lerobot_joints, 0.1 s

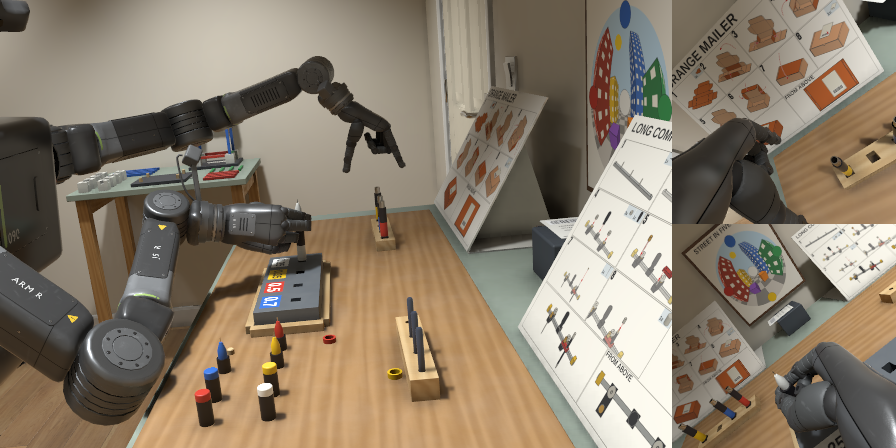R joints 54 10 -70 117 -17 -84 143, 499 107 111, 58 76 -29, 79 -61 -1, 0, tips 15 48 120, 17 56 125, 4 45 81, -10 41 57, -22 40 52. L joints 96 53 -73 67 75 -70 13, 644 418 139, 0 0 -100, -100 0 0, 71, tips 16 12 123, 16 -104 124, 6 -44 74, -10 -40 66, -22 -39 60. Torso joints 231. Base. Camera 580 -996 371, -2 97 -24, 100 0 -10
{"right_j1.pos": 54.2, "right_j2.pos": 10.3, "right_j3.pos": -70.1, "right_j4.pos": 116.6, "right_j5.pos": -17.1, "right_j6.pos": -83.7, "right_j7.pos": 142.8, "right_grip.pos": 0, "right_thumb_x.pos": 15.1, "right_thumb_y.pos": 48.0, "right_thumb_z.pos": 120.2, "right_index_x.pos": 17.2, "right_index_y.pos": 56.3, "right_index_z.pos": 124.8, "right_middle_x.pos": 4.3, "right_middle_y.pos": 44.6, "right_middle_z.pos": 80.5, "right_ring_x.pos": -9.8, "right_ring_y.pos": 41.1, "right_ring_z.pos": 57.4, "right_little_x.pos": -21.6, "right_little_y.pos": 40.4, "right_little_z.pos": 51.9, "left_j1.pos": 96.4, "left_j2.pos": 53.2, "left_j3.pos": -73.5, "left_j4.pos": 66.6, "left_j5.pos": 75.4, "left_j6.pos": -69.9, "left_j7.pos": 12.6, "left_grip.pos": 74, "left_thumb_x.pos": 15.6, "left_thumb_y.pos": 12.1, "left_thumb_z.pos": 122.8, "left_index_x.pos": 15.5, "left_index_y.pos": -104.1, "left_index_z.pos": 124.3, "left_middle_x.pos": 6.4, "left_middle_y.pos": -43.6, "left_middle_z.pos": 74.2, "left_ring_x.pos": -10.1, "left_ring_y.pos": -40.1, "left_ring_z.pos": 65.7, "left_little_x.pos": -21.5, "left_little_y.pos": -39.1, "left_little_z.pos": 59.6, "t1.pos": 231.5, "forward.pos": 0.0, "left.pos": 0.0, "turn_left.pos": 0.0}

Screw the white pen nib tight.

{"right_j1.pos": 53.3, "right_j2.pos": 4.4, "right_j3.pos": -71.4, "right_j4.pos": 113.0, "right_j5.pos": -24.8, "right_j6.pos": -93.9, "right_j7.pos": 144.9, "right_grip.pos": 0, "right_thumb_x.pos": 24.4, "right_thumb_y.pos": 88.6, "right_thumb_z.pos": 86.2, "right_index_x.pos": 25.1, "right_index_y.pos": 16.8, "right_index_z.pos": 100.1, "right_middle_x.pos": 6.3, "right_middle_y.pos": 44.6, "right_middle_z.pos": 89.5, "right_ring_x.pos": -10.0, "right_ring_y.pos": 41.5, "right_ring_z.pos": 57.7, "right_little_x.pos": -21.2, "right_little_y.pos": 40.4, "right_little_z.pos": 51.9, "left_j1.pos": 96.4, "left_j2.pos": 53.2, "left_j3.pos": -73.5, "left_j4.pos": 66.6, "left_j5.pos": 75.4, "left_j6.pos": -69.8, "left_j7.pos": 12.6, "left_grip.pos": 74, "left_thumb_x.pos": 15.5, "left_thumb_y.pos": 12.2, "left_thumb_z.pos": 122.8, "left_index_x.pos": 14.7, "left_index_y.pos": -105.0, "left_index_z.pos": 123.7, "left_middle_x.pos": 6.4, "left_middle_y.pos": -43.6, "left_middle_z.pos": 74.3, "left_ring_x.pos": -10.2, "left_ring_y.pos": -40.1, "left_ring_z.pos": 65.6, "left_little_x.pos": -21.1, "left_little_y.pos": -39.3, "left_little_z.pos": 59.0, "t1.pos": 231.8, "forward.pos": -0.1, "left.pos": 0.0, "turn_left.pos": 0.0}
